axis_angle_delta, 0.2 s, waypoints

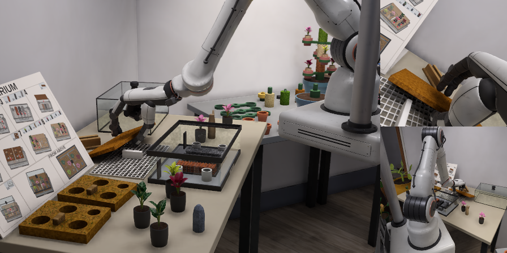R 511 492 56, 34 17 -93, 82 43 38, 45, tips 21 33 177, 34 100 178, 9 100 178, -14 57 94, -30 55 85. Base. Camera -673 1294 526, 71 -64 -30, -67 -75 0

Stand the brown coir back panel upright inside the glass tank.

position: 0.8 0.4 1.3; thumb: 0.0 0.0 -0.1; index: 0.0 0.0 0.0; middle: 0.0 0.0 0.0; ring: 0.0 0.0 0.0; little: 0.0 0.0 0.0
base: 0.0 0.0 0.0
